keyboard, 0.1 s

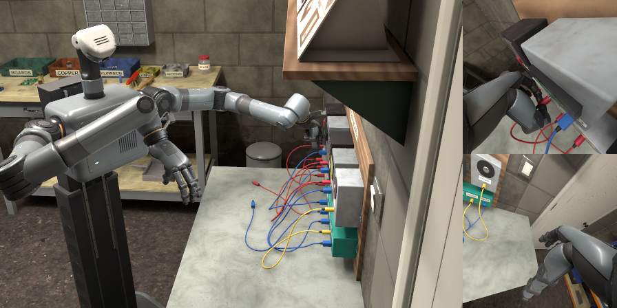R -157 660 1124, 0 100 0, 73 0 -68, 96, tips 17 -13 122, 29 106 123, 6 107 125, -18 107 121. L 300 807 1648, 18 97 -16, -36 -9 -93, 0, tips 25 -33 107, 25 -56 109, 6 -44 65, -13 -41 58. Base. Camera 1002, -1 45 89, 100 3 0

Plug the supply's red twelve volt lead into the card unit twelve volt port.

L> a3 x1
